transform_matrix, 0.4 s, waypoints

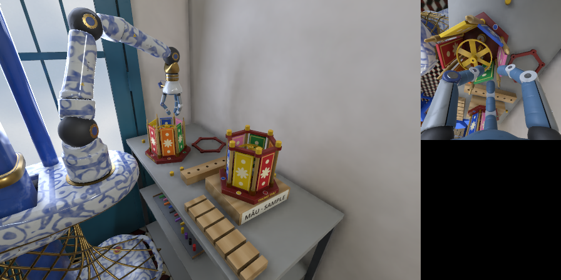R 460 120 213, -4 -2 -100, 96 -26 -3, 28, tips 0 -22 147, 19 11 146, -19 10 147. Base. Camera 55 -745 542, 52 72 -46, 81 -58 2
matrix: 0.260 0.965 -0.036 0.460 0.965 -0.261 -0.024 0.120 -0.032 -0.028 -0.999 0.213; gripper: 0.028; thumb: 0.000 -0.022 0.147; index: 0.019 0.011 0.146; middle: -0.019 0.010 0.147
base: 0.000 0.000 0.000

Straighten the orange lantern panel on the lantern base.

matrix: 0.653 0.757 -0.031 0.429 0.757 -0.653 -0.013 0.105 -0.030 -0.015 -0.999 0.217; index: 0.019 0.011 0.147
